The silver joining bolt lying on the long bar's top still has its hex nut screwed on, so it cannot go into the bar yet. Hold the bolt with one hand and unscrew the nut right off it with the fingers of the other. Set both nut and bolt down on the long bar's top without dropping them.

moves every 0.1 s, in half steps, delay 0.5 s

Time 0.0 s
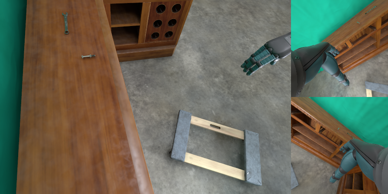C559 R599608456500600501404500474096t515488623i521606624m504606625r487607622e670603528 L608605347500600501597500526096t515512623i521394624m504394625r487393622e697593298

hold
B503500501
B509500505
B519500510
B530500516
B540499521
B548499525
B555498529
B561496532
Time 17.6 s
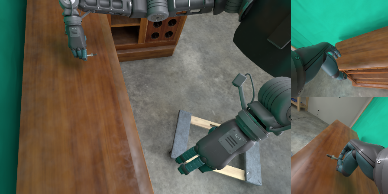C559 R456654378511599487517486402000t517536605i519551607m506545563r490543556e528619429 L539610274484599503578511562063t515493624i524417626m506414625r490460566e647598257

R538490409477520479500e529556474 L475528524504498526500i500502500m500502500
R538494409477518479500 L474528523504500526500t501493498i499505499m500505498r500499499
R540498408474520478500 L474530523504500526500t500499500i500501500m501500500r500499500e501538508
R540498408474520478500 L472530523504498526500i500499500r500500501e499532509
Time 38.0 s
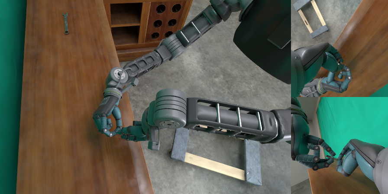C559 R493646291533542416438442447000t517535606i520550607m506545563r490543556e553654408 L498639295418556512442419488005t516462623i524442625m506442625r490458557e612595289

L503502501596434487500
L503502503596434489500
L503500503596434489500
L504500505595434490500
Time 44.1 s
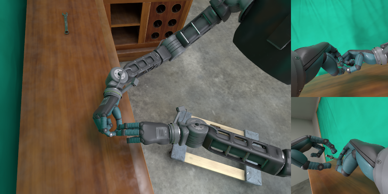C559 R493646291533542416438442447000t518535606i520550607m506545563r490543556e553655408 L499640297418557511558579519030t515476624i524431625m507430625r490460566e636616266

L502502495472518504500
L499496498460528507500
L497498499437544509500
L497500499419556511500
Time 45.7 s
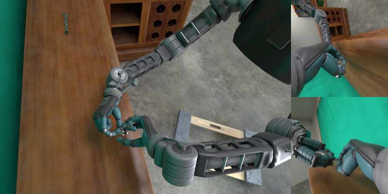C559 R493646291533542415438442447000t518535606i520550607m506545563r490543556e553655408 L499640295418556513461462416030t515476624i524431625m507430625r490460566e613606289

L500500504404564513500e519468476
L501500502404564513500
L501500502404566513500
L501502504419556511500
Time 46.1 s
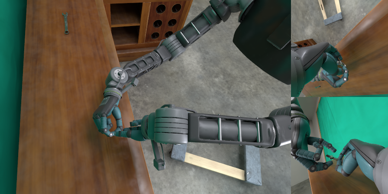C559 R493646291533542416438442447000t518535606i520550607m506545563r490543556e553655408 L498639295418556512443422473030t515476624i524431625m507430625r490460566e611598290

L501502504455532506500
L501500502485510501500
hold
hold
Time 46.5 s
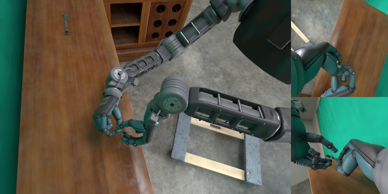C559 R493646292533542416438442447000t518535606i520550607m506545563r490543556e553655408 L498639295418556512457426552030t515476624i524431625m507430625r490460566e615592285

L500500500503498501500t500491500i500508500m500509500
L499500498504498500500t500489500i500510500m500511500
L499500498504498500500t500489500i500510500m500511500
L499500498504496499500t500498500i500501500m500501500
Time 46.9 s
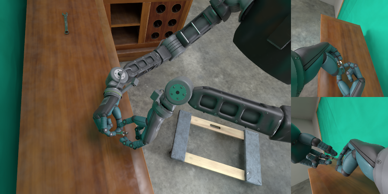C559 R493646292533542416438442447000t518535606i520550607m506545563r490543556e553655408 L499640295419557512478451584030t515476624i524431625m507430625r490460566e617589282

L500500500504496499500t501495498i499502499m500502499r500500498
L500500500504496500500t501493497i499502499m499502498r500500497
L500500500504498500500t501495498r500500497
L500500500508496499500t500498499i500501499m500501499r500500497
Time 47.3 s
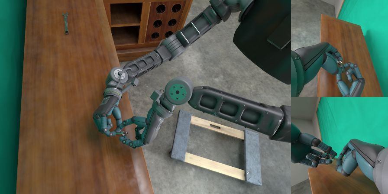C559 R493646292533542416438442447000t518535606i520550607m506545563r490543556e553655408 L499639295418556512477450583018t515470624i524437625m507437625r490460566e617589282

L500498500524484495500t500498499i500502499m500501499r500500497
L499498498545468494500t500496499m500502499r500500497
L499498498569452491500r500500497
L500500496586440489500t500494498i499503499m500503499r500499497
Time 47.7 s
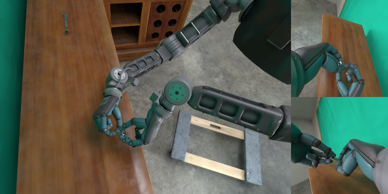C559 R493646292533542416438442447000t518535606i520550607m506545563r490543556e553655408 L499639295418556512475447581008t516463623i523441625m506441624r490460564e617589283

L501500497595436486500t500493498i499504499r500499497
L501500497597436485500t500492498m500504499
Re498500501 L502502499596436487500i499505499r500499498e489514517
L502502499596434487500t501492498m500505499e495508504
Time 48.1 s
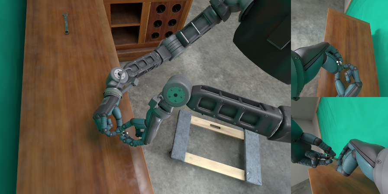C559 R493646292533542416438442447000t518535606i520550607m506545563r490543556e553655408 L498639295418556512462432563008t515463623i523441624m506441624r490460560e615592285

L502500499596434487500t501491497r500498499
L503500501596434487500t501490497i500505499
L503502501596436487500i499506498m500505498
L503502501596436487500i499506498
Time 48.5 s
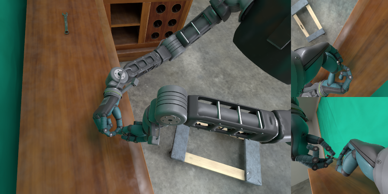C559 R493646291533542416438442447000t518535606i520550607m506545563r490543556e553655408 L499639295418557512443418498006t515463623i523442624m506441624r490459557e612596289

L503502501596436487500
L503500503595434490500t500489496m500505498
L503500503595434490500
L503502503596434489500
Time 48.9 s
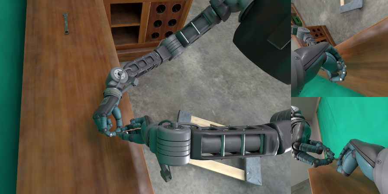C559 R493646292533542416438442447000t518535606i520550607m506545563r490543556e552655409 L499639295418557511459458419006t515463623i523443625m506442625r490457556e614603286

L501500504596434489500
L502500506596434489500
L502500506595434490500
L502498506595434490500
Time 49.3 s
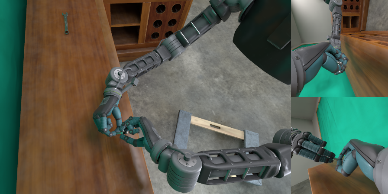C559 R493646292533542416438442447000t518535606i520550607m506545563r490543556e552655409 L499640296419557512496515401005t515463623i523443625m506442625r490457556e623615278

L500496506595434490500
L500498504595434490500e500510506
L501500504594434488500
L502502506596434487500
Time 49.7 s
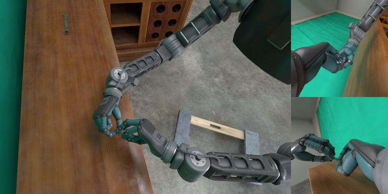C559 R493646292533542416438442447000t518535606i520550607m506545563r490543556e552655409 L499640296419557512540569440005t514463623i523443625m506442625r490457556e636630272

L500500506595432486500e460534558
L500498504595432486500e447520563
L499496503593432486500
L500498500593432486500
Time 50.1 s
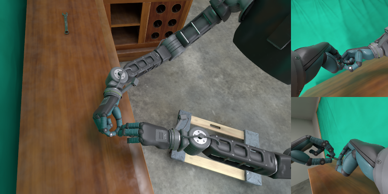C559 R493645291533542415438442447000t519535606i520550607m506545563r490543556e552655409 L499639296418556513558580518005t514463623i523443625m506442625r490457556e640633271

L501500502595434486500t502490496m500506497e434480568
L499500503595434486500e437442537
L499496498593434486500e442416511
L499496498592434484500e451404501
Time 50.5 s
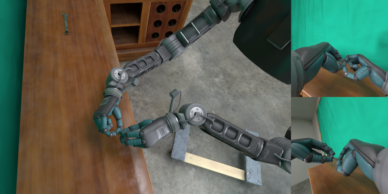C559 R493646292533542416438442447000t519535606i520550607m506545563r490543556e552655409 L499639296418556513534530589005t514462623i523443625m506442625r490457556e630640285

Rt502519489 L500498500595434486500e460406500
L500498500593438486500e470414499
L502498499577448488500
L501496497557462491500
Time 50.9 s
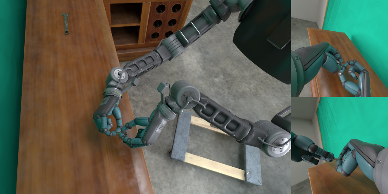C559 R493646292533542416438442447000t518535606i520550607m506545563r490543556e553655409 L499640296418556513495471596005t515463623i523443625m506442625r490457556e621636293

L500496500545470494500e484500536
L501496497543470495500e481512552
L502502499533478496500e482514548
L502504499516488498500
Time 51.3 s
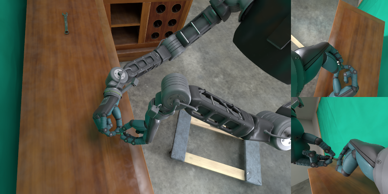C559 R493646292533542415438442447000t517535606i520550607m506545563r490543556e553655409 L498639296418556512455424547005t516463623i523443625m506443624r490457556e612618294

hold
hold
Lt500490497m500505498
L500498500498502501500t500495499i500503499m500502499
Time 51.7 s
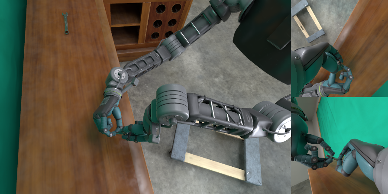C559 R493645291533542415438442447000t518535606i520550607m506545563r490543556e552655409 L499639296418556512444417505005t516463623i523443625m506443624r490457556e608615300

L502498499496502500500t500501500i500499500m500499500
L502498499496502500500t500502500i500497500m500498500
L500500500496504500500t500504500i500495500m500496500
L500500500496504501500t500509500i500490500m500490500r500501503e503500490
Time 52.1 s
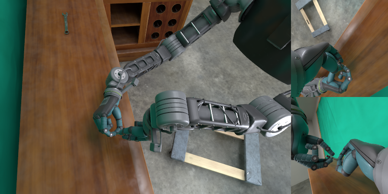C559 R493646291533542416438442447000t517535606i520550607m506545563r490543556e553655409 L499639296418556512443418496005t516463623i523443625m506443624r490457556e608616303

L500500500493506503500t500509500m500489500r500503506e503500484
L500498500475516503500t500507501m500493501r500503507e512502476
L498498501455530506500m500498501r500502506e516502464
L499500503433546508500r500500504e525500448
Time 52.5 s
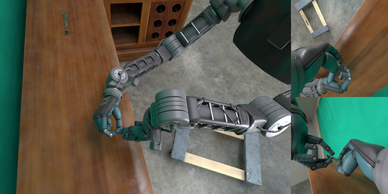C559 R493646292533542416438442447000t517535606i520550607m506545563r490543556e552655409 L499639296418557512443418498010t515465623i524441625m506440625r490457556e608616303

L501502502418558509500m500501500r500500503
L501502502408564511500
L501504504406566512500
L501502504404566513500e543512443
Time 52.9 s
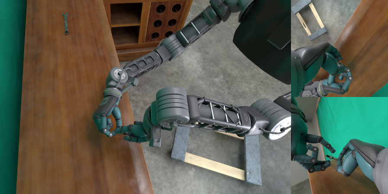C559 R493646292533542416438442447000t517535606i520550607m506545563r490543556e552655409 L499639296418556512444417508028t515474624i524432625m507430625r490459561e609617301

L501500502405566514500
L501500502405566514500
L501500502406566512500e548486441
L501500502406566512500t500501500
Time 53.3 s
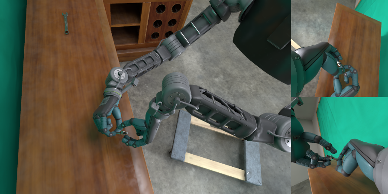C559 R493646292533542416438442447000t517535606i520550607m506545563r490543556e552655409 L499639296418557512469441574029t515475624i524431625m507431626r490460566e616620288

L502500499405566514500
L502500499405566514500e545476455
L500498500407566514500
L500496500415562513500
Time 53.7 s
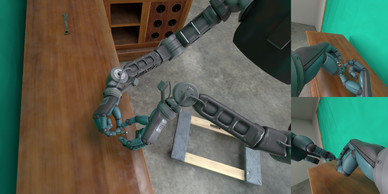C559 R493646292533542416438442447000t517535606i520550607m506545563r490543556e552655409 L499639296418557511515502599029t515475624i524431625m507431626r490460566e626619276

L500500500423554512500e527526488
L500500500433548510500e529566502
L499498498447536507500e523586517
L499498496462526506500
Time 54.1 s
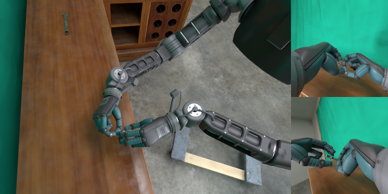C559 R493646292533542416438442447000t517535606i520550607m506545563r490543556e552655409 L499640296418557511548556567030t515476624i524431625m507431626r490460566e632616269

L498496494468522506500e507604553
L499502492469520503500
L502502493470520505500
L500500496462528506500
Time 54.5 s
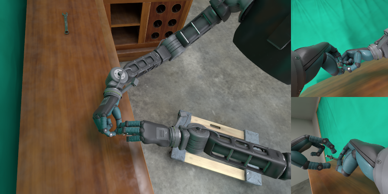C559 R493646291533542416438442447000t517535606i520550607m506545563r490543556e552655409 L499640297418556512557582504030t515476624i524431625m507431626r490460566e638619266

L499500498441542507500
L497496499421554511500
L497496499409562513500
L499498498406566512500
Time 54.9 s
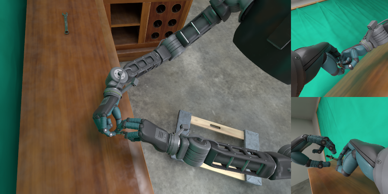C559 R493646292533542416438442447000t517535606i520550607m506545563r490543556e552655409 L499640296419557511552580470030t515476624i524431625m507431626r490460566e640640276

L499498498404566511500
L499498496404566511500
L497498499402566511500
L497498499402566511500
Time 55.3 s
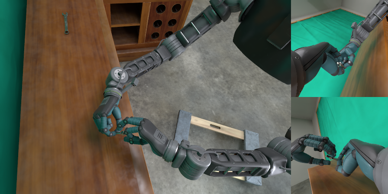C559 R493646292533542416438442447000t517535606i520550607m506545563r490543556e552655409 L499640296418556511530559425030t515476624i524431625m507431626r490460566e631634279

L500498500404566511500
L500498500404566511500e471426530
L498498501404566511500e487432516
L499498498402564513500
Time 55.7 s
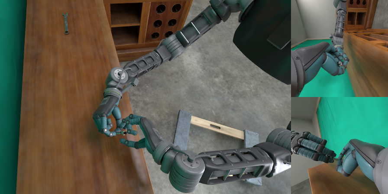C559 R493646291533542415438442447000t517535606i520550607m506545563r490543556e553655409 L499640295418556512484498401030t515476624i524431625m507431626r490460566e618614283

L500500500404566513500
L501502502404566513500e513476482
L499500503404564513500
L500500504404564513500
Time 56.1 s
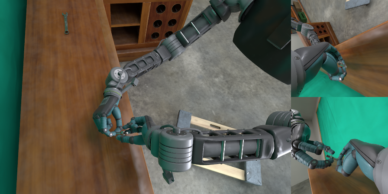C559 R493646292533542416438442447000t517535606i520550607m506545563r490543556e552655409 L499639295418556512449438441030t515476624i524431625m507431626r490460566e612599289

L501500502404564513500
Rt504519490 L501502504412560512500
L503502503447538507500
L501500502480514503500
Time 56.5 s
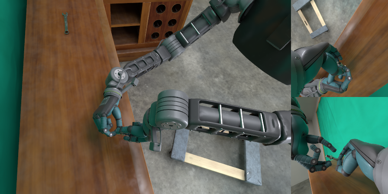C559 R493646292533542416438442447000t517535606i520550607m506545563r490543556e552655409 L499639295418556512445417509030t515476624i524431625m507431626r490460566e613594287

hold
hold
L500500500504498499500t500493500i500505501m500508500
L501500497504498500500t500488500i500510501m500512500
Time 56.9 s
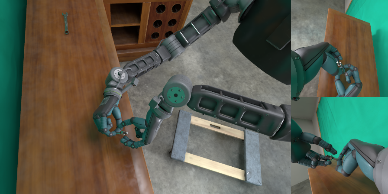C559 R493646292533542416438442447000t518535606i520550607m506545563r490543556e552655409 L499639295419557512476448582030t515476624i524431625m507431626r490460566e617587283

L501500497504496500500t500489500i500511500m500508500
L500500500504496499500t500495499i500503499m500503499
L498500501504498499500t501491497i499504498m499505497r500500498
L500500500504498500500t501491497m499506497r500500497
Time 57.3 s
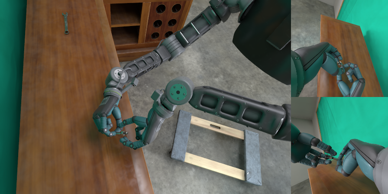C559 R493646292533542416438442447000t518535606i520550607m506545563r490543556e552655409 L499639295418556512478451584030t515476624i524432625m507431626r490460566e617587283

L502500499504496500500t500496499i500502500m500504499
L500500500508494499500t500496499i500502499r500500497
L499498498524484495500t500494498i499503499m500504499r500500497
L499498498545470494500t500493498
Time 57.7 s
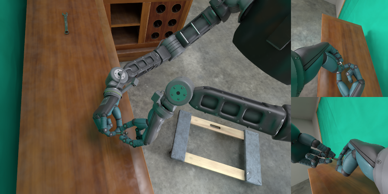C559 R493646291533542416438442447000t518535606i520550607m506545563r490543556e552655409 L499639295418556512476448582010t515465624i524441625m507440626r490460566e617587283

L499498498569452491500i499503499r500500497
L499500498586440489500t500491497i500504499m500505498
L499500498595436486500t500490497i499505499m500506498r500499497
L501500497595436486500t500489496m500506497
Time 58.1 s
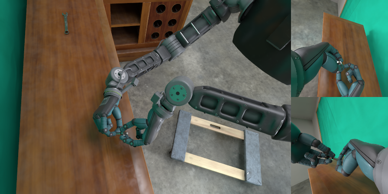C559 R493646291533542416438442447000t518535606i520550607m506545563r490543556e552655409 L499639295418556512473444579007t515464624i524442625m506442625r490460562e617588283

L501500497596434487500i499505498m500507497
L502500499596434487500i499506498r500499499
L502502499596434487500
L502502499596436487500
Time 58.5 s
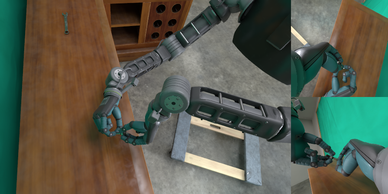C559 R493646292533542416438442447000t518535606i520550607m506545563r490543556e552655409 L499639295418556511449419529006t515463623i524442625m506442625r490460559e613594287

L502500499596436487500r500499499
L502500499596434487500
L503500501595434490500
L503502501595434490500
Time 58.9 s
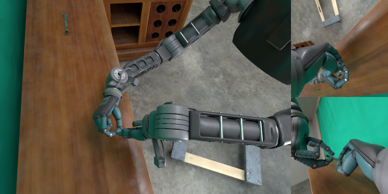C559 R493646291533542416438442447000t518535606i520550607m506545563r490543556e552655409 L499639295418557512446433449005t515463623i523443625m506443625r490458557e612600289

L503502503596434489500
L503500503596434489500e569596480
L503500503595434490500
L502500506595434490500
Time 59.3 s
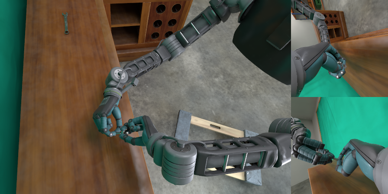C559 R493646291533542416438442447000t518535606i520550607m506545563r490543556e552655409 L499639295419557512473481405005t515463623i523443625m506443625r490457556e617609283

L502500506591438491500
L501496508586442491500
L501494508584442492500e515446456
L501494504584440492500e498438467
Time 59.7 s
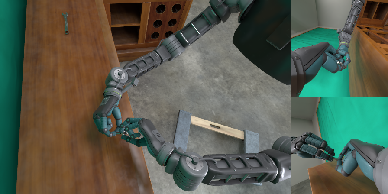C559 R493646291533542416438442447000t518535606i520550607m506545563r490543556e552655409 L499640295419557512520546414005t515463623i523443625m506443625r490457556e630627276

L503500501588438488500
L501502504591436487500
L500504506593434486500e464518535
L500500504593434486500
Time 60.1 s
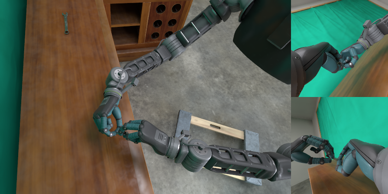C559 R493646292533542416438442447000t518535606i520550607m506545563r490543556e553655409 L499639296419557513555582482005t515463623i523443625m506443625r490457556e640631270

L501498504592434484500
L501498502594434484500m500505498e444516566
L501498502595434486500
L500498500593432486500
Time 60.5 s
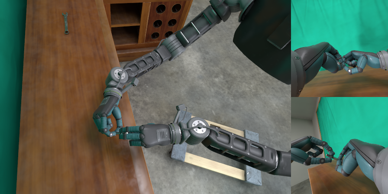C559 R493646291533542416438442447000t518535606i520550607m506545563r490543556e552655409 L499639296418556513554569547005t515463623i523443625m506443625r490457556e638628270

L500500500595434486500e441470559
L500500500595434486500e447434529
L499498498593434486500e456414508
L501498497593434486500e466412500
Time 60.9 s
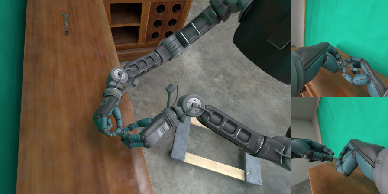C559 R493646291533542416438442447000t518535606i520550607m506545563r490543556e552655409 L499639296418556513524514596005t515463623i523443625m506443625r490457556e628633281

L502496499585442487500e477424500
L500496500567456490500
L499496498551468494500e480502537
L499498498543470495500e479524557
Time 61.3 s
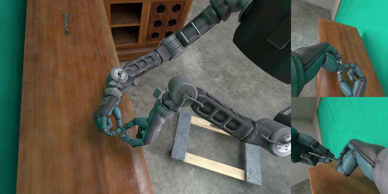C559 R493646292533542416438442447000t518535606i520550607m506545563r490543556e553655409 L499639296418556513478449583005t515463623i523443625m507443625r490457556e617627292

L502502499538472494500e481524563
L502502499524482495500
hold
hold
